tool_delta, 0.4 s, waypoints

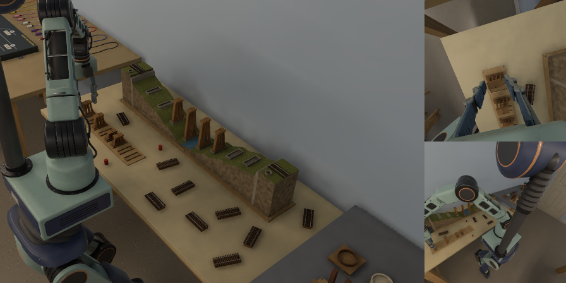R -435 1034 1576, 0 100 0, 76 0 65, 51. Base. Camera 1112, 4 61 79, 100 -6 0

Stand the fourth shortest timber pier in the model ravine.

R500500500500500500449 B500500500
